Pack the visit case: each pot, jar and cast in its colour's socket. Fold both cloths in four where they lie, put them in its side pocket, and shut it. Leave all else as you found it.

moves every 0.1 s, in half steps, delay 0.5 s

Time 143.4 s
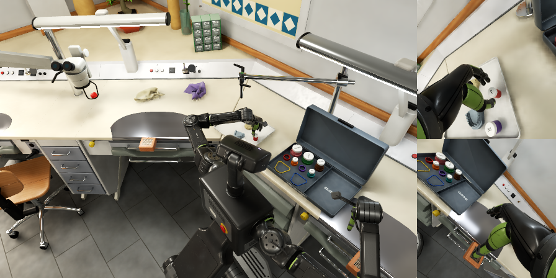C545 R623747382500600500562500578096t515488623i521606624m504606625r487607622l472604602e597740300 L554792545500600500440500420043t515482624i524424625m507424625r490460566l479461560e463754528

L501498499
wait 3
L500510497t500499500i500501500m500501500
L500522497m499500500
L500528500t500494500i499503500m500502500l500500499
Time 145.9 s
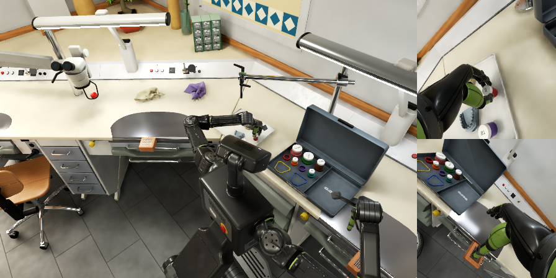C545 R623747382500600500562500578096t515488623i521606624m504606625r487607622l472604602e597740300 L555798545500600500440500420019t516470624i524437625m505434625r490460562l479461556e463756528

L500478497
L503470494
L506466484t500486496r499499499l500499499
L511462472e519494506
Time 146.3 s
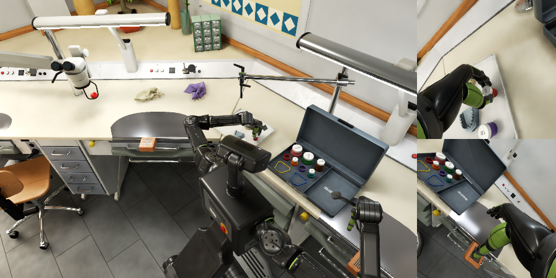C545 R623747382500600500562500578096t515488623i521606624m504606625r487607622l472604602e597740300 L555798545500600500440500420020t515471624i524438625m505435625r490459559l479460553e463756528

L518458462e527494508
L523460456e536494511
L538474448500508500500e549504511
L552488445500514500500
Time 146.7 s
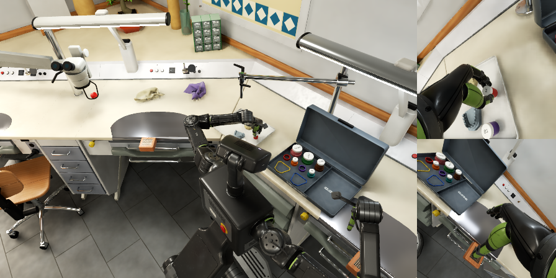C545 R623747382500600500562500578096t515488623i521606624m504606625r487607622l472604602e597740300 L555793544500600500440500420020t515471624i524438625m507435625r490459557l479460552e464755529

L560496441500516500500
L560500441500516500500
L560500441500516500500
L560498441500516500500
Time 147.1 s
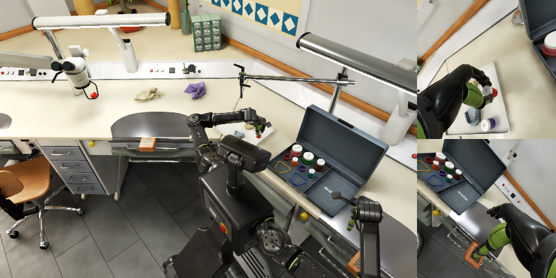C545 R623747382500600500562500578096t515488623i521606624m504606625r487607622l472604602e597741300 L559785536500600500440500420020t515471624i524438625m507434625r490458556l478459551e472755531

L559496440500518500500
L558498442499516499500
L550508450499510499500
L539518462500506500500
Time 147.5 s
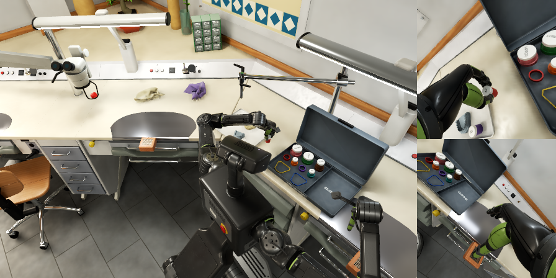C545 R623747382500600500562500578096t515488623i521606624m504606625r487607622l472604602e597741301 L572785523500600500431500428020t515471624i524438625m507434625r490458556l478459551e487757532

L530524473
L524524479
L516524488
L510520495
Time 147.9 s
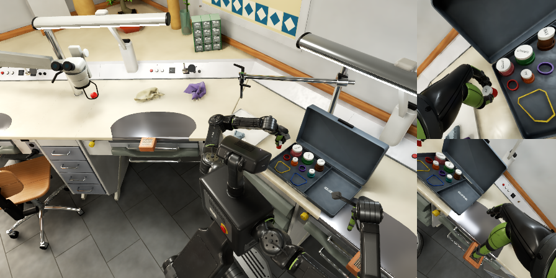C545 R623747382500600500562500578096t515488623i521606624m504606625r487607622l472604602e597741301 L585784511500600500423500437020t515471624i524438625m507434625r490458556l478459551e502759530

L504514498
L500508500
L499504501
hold
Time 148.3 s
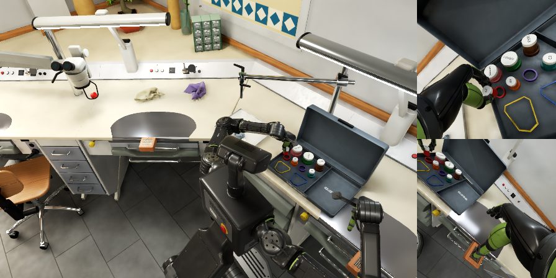C545 R624747382500600500562500578096t515488623i521606624m504606625r487607622l472604602e597741301 L592790505500600500422500438020t515471624i524438625m507434625r490458556l478459551e509762528

L497498500
hold
hold
hold
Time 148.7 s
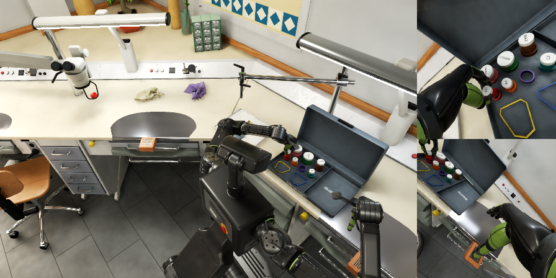C545 R623747382500600500562500578096t515488623i521606624m504606625r487607622l472604602e597741300 L593793505500600500422500438020t515471624i524438625m507434625r490458556l478459551e509764528

hold
L496498502
hold
Lt502486496i499504499r500499499l500499500
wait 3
L497500497
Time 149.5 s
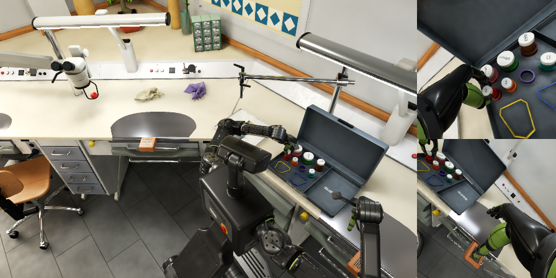C545 R624747382500600500562500578096t515488623i521606624m504606625r487607622l472604602e597741301 L593793505500600500422500438020t515471624i524438625m507434625r490458556l478459551e509764528

L498502496
L498502496
hold
hold
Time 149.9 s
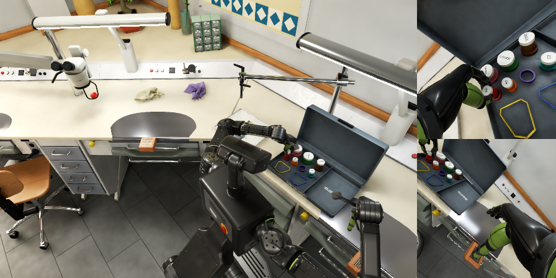C545 R624747382500600500562500578096t515488623i521606624m504606625r487607622l472604602e597741301 L593793505500600500422500438020t515471624i524438625m507434625r490457556l478458551e509764528

L497502500
L496506499
L496506499
L499506499
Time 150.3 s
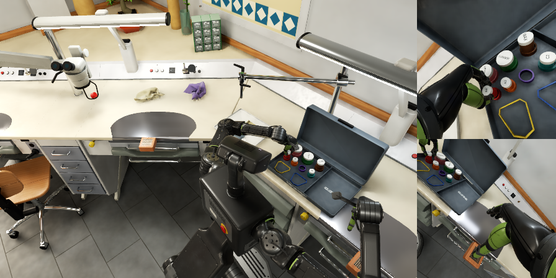C545 R624747382500600500562500578096t515488623i521606624m504606625r487607622l472604602e597741301 L593794504500600500422500438020t515471624i524438625m507434625r490457556l478458551e509764528

hold
L497500500
hold
hold
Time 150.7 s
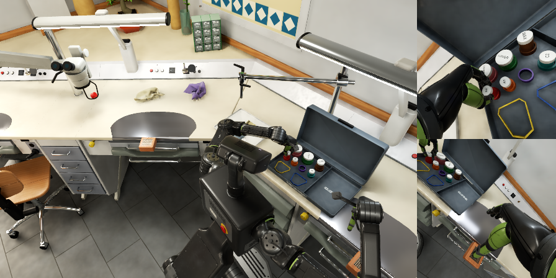C545 R624747382500600500562500578096t515488623i521606624m504606625r487607622l472604602e597741301 L593795504500600500422500438020t515471624i524438625m507434625r490457556l478458551e509765528

L497502500t500486496i500504499m499509497
L497506500
L497508500e497498500
L497506500e497496500
L497502500
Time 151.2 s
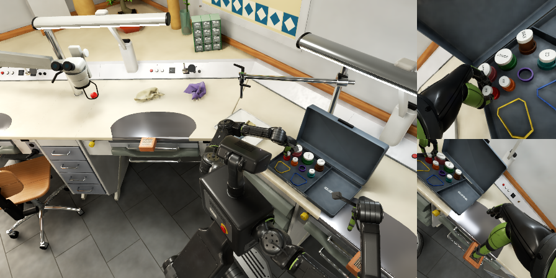C545 R624747382500600500562500578096t515488623i521606624m504606625r487607622l472604602e597741301 L593796504500600500422500438020t515471624i524438625m507434625r490457556l478458551e509765528

L497502500
hold
hold
Lt500493498i499502499m500505498
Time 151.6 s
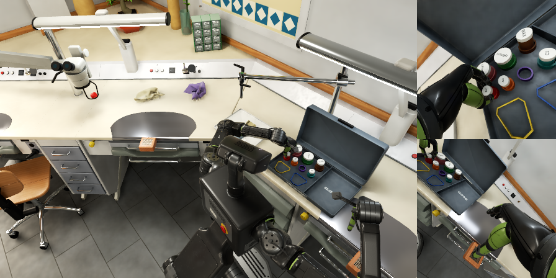C545 R624747382500600500562500578096t515488623i521606624m504606625r487607622l472604602e597740300 L593797504500600500422500438020t515471624i524438625m506434625r490457556l478458551e508765528

Lt499500500i500501500m500501500
Lt500502500i500498500m500498500
Lt500504500i500495500m500496500
Lt500507500i500490500m500492500r500501502l500501501
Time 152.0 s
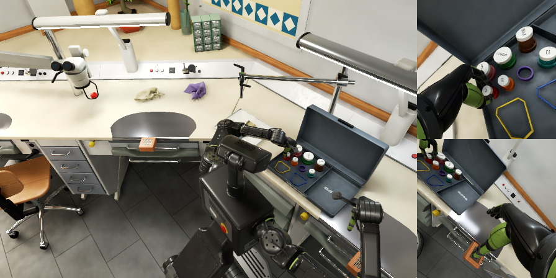C545 R623747382500600500562500578096t515488623i521606624m504606625r487607622l472604602e597740300 L593798504500600500422500438020t515471624i524438625m506434625r490457556l478458551e508765528

Lm500494500r500503503l500500503
Lt500503500m500498500r500502506l500501503
Lr500501504l501502506
hold
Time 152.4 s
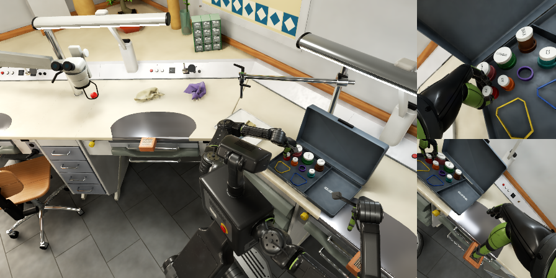C545 R624747382500600500562500578096t515488623i521606624m504606625r487607622l472604602e597740300 L593798504500600500422500438025t515474624i524436625m506432625r490457556l478458551e508765528

Lr500500502l500500503
Li499500500r500500502l500500502
Lr500500502
Lr500500502
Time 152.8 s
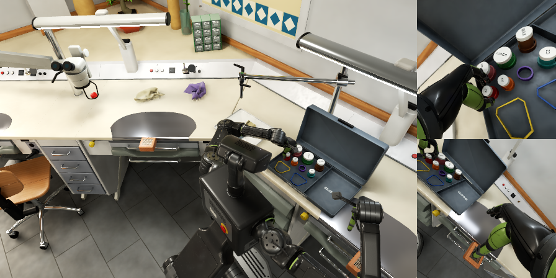C545 R624747382500600500562500578096t515488623i521606624m504606625r487607622l472604602e597740300 L593798504500600500422500438037t515479624i524427625m506427625r490460561l478460555e508765528

L499494499r500500502
L499488499r500500502
L497478500
L496468499
L487460502t500502500i500499500m500498500
L474454511
